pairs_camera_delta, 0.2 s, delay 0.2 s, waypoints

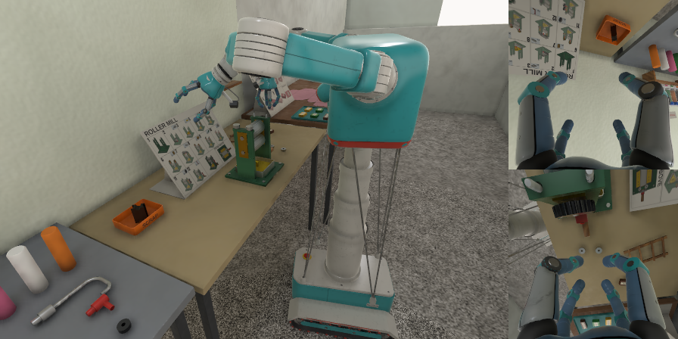R 64 -298 1265, 5 87 49, -14 -48 86, 41, tips 0 -28 123, 27 0 123, 0 27 123, -27 0 123. L -197 -199 858, -73 55 40, 40 82 -40, 96, tips 0 55 123, 55 0 123, 0 -55 123, -55 0 123. Base. Camera 619, -6 -87 -49

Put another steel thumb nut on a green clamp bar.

R: position x=+14 y=+45 z=+60 rotation rx=-1.0 ry=-14.5 rz=-8.3 grip=-1 thumb thumb_x=+0 thumb_y=+0 thumb_z=+0 index index_x=-1 index_y=+0 index_z=+0 middle middle_x=+0 middle_y=+0 middle_z=+0 ring ring_x=+0 ring_y=+0 ring_z=+0 | L: position x=+1 y=+0 z=+1 grip=+1 thumb thumb_x=+0 thumb_y=+1 thumb_z=+0 index index_x=+0 index_y=+0 index_z=+0 ring ring_x=-1 ring_y=+0 ring_z=+0 | base forward=+0 left=+0 turn_left=-0.1
